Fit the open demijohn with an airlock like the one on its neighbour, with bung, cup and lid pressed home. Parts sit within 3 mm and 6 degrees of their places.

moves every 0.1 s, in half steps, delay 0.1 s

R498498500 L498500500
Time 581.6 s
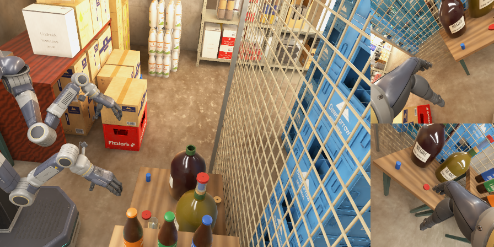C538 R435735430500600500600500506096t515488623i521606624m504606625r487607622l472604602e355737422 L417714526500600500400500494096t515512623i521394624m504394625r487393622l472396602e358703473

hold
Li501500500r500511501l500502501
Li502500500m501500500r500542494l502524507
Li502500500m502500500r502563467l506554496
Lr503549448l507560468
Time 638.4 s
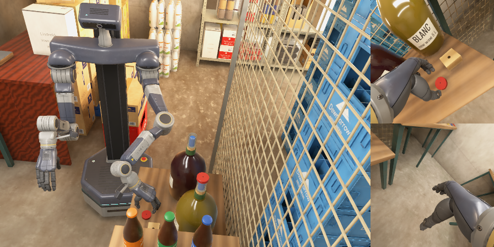C538 R379735441500600500514500401096t515488623i521606624m504606625r487607622l472604602e365738520 L478765429500600498402500518058t515490624i524417626m506417625r490460567l479461560e490698502

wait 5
L502498502
hold
hold
L500500500
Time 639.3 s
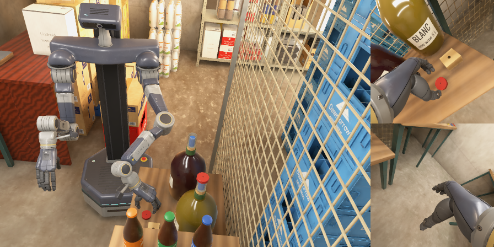C538 R379735441500600500514500401096t515488623i521606624m504606625r487607622l472604602e365738520 L478765429500600498402500518058t515490624i524417626m506417625r490460567l479461560e490698502

L500514502
L500530502
L500538502
L500538502t500495500i500504500m500504500
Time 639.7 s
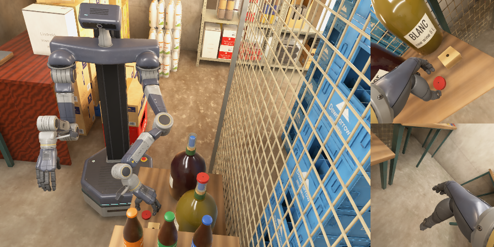C538 R379735441500600500514500401096t515488623i521606624m504606625r487607622l472604602e365738520 L478770429500600498402500518058t515490624i524417626m506417625r490460567l479461560e489700502

L500530502i500505500m500505500
L500522502t500495500m500505500
Lt500496500i500505500m500505500
L498502502t500496500i500505500m500505500
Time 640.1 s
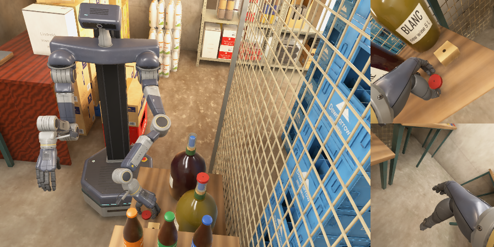C538 R379735441500600500514500401096t515488623i521606624m504606625r487607622l472604602e365738520 L478776429500600498402500518048t515485624i524422626m506422625r490460567l479461560e486703503

Lt500496500i500506500m500505500
L500498502t500496500i500506500m500505500
Lt500501500i500501500m500505500
Lt500496499i500502499m500502499r500500499
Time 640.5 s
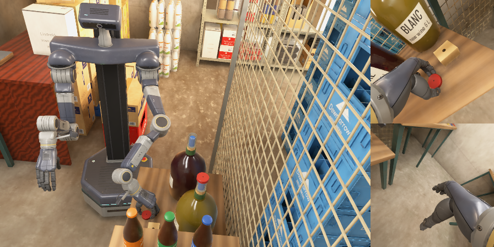C538 R379735441500600500514500401096t515488623i521606624m504606625r487607622l472604602e365738520 L478776429500600498402500518040t515483625i524427626m506427626r490460567l479461560e486703503

Lt501486497i499506498m500504498r500500497l500500498
Lt501478495i499510498m500507497
Lt502478495i499511498m500509497r500500497l501500497
Li499512497m500510497r500500497
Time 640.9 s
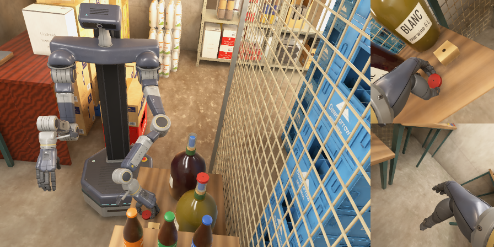C538 R379735441500600500514500401096t515488623i521606624m504606625r487607622l472604602e365738520 L478776429500600498402500518038t515480624i524428625m506427625r490460564l479461558e486703503

L500496502r500500497l501499498
L500480502500502500500r500500497l500500498
L501460504500504500500t502478495i498511498r500500497l500500498e520480497
L505438505500510500500
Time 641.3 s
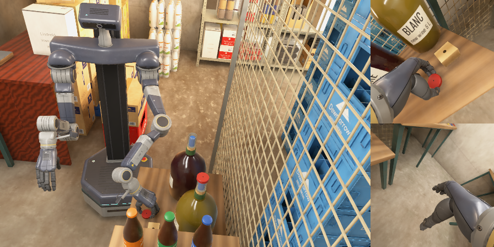C538 R379735441500600500514500401096t515488623i521606624m504606625r487607622l472604602e365738520 L478773429500600498402500519038t515481624i524428625m506428625r490460561l479460555e487702503

L509420507500514500500r500499497l500499498
L512408512500516500500
L517402515500518500500e555460513
L521402517500518500500r500499499l500499498e553458515
